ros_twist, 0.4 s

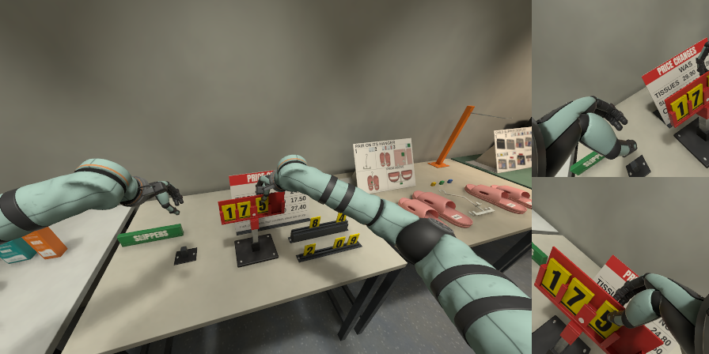R 591 16 257, 9 23 -97, 94 31 16, 13, tips 12 29 105, 21 55 105, 7 54 106. L 492 249 302, 15 -31 -94, -97 -25 -7, 26, tips 13 -20 105, 20 -59 105, 5 -58 105. Base. Camera 111 1 628, 86 0 -52, 0 -100 0

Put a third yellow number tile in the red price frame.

right_twist: {linear: {x: 0.000, y: -0.001, z: -0.023}, angular: {x: 0.00, y: 0.00, z: 0.00}}
right_gripper: {position: 0.012}
right_thumb: {thumb_x: 0.001, thumb_y: -0.006, thumb_z: 0.002}
right_index: {index_x: 0.000, index_y: 0.000, index_z: 0.000}
right_middle: {middle_x: 0.000, middle_y: 0.000, middle_z: 0.000}
left_twist: {linear: {x: 0.000, y: 0.000, z: 0.000}, angular: {x: 0.00, y: 0.00, z: 0.00}}
left_gripper: {position: 0.026}
left_thumb: {thumb_x: 0.000, thumb_y: 0.000, thumb_z: 0.000}
left_index: {index_x: 0.000, index_y: 0.000, index_z: 0.000}
left_middle: {middle_x: 0.000, middle_y: 0.000, middle_z: 0.000}
cmd_vel: {linear: {x: 0.000, y: 0.000}, angular: {z: 0.000}}
